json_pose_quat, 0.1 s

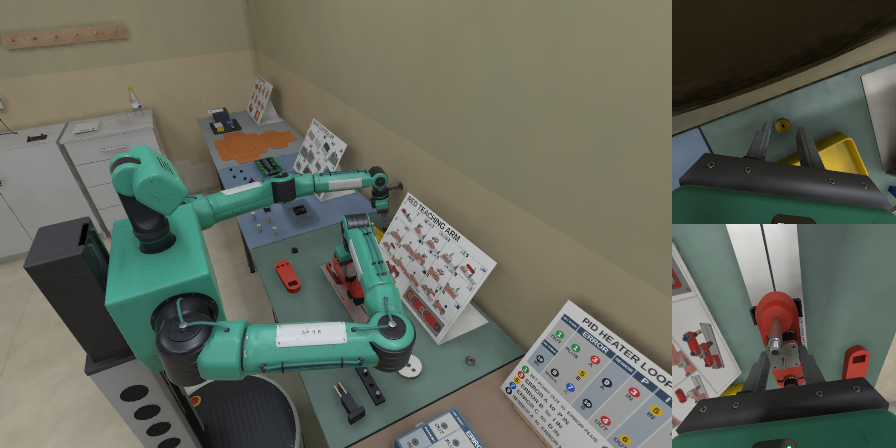R 557 2 911, 0 19 -98, -100 0 0, 42. L 854 272 848, 17 -10 -98, -51 -86 -1, 37. Base. Camera 183 -775 1713, 32 75 -58, 91 -42 -4
{"right": {"position": [0.557, 0.002, 0.911], "rotation": [0.065, -0.703, 0.705, 0.066], "gripper": 0.042}, "left": {"position": [0.854, 0.272, 0.848], "rotation": [0.023, 0.959, -0.264, 0.096], "gripper": 0.037}, "base": [0.000, 0.000, 0.000]}

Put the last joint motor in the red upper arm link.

{"right": {"position": [0.557, 0.001, 0.906], "rotation": [0.066, -0.702, 0.706, 0.066], "gripper": 0.032}}
